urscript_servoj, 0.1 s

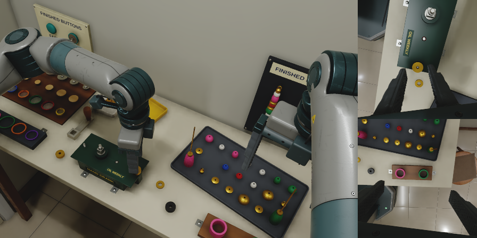R joints 143 57 -115 86 -64 113 -153, 523 -475 292, 0 0 -100, 0 -100 0, 128. L joints 99 -2 -78 91 100 -101 -147, 496 -144 99, -1 0 -100, 89 46 -1, 42. Torso joints 558. Camera 136 -456 822, 57 32 -76, 55 -83 7
servoj([2.4975, 1.0031, -2.0051, 1.4937, -1.1220, 1.9717, -2.6668]) # right
rq_move(0) # right
servoj([1.7362, -0.0400, -1.3671, 1.5862, 1.7456, -1.7604, -2.5733]) # left
rq_move(172) # left
set_torso([0.558])

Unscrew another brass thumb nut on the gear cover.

servoj([2.4977, 1.0031, -2.0050, 1.4947, -1.1217, 1.9717, -2.6661]) # right
servoj([1.7177, -0.0415, -1.3561, 1.5938, 1.7232, -1.7672, -2.7787]) # left
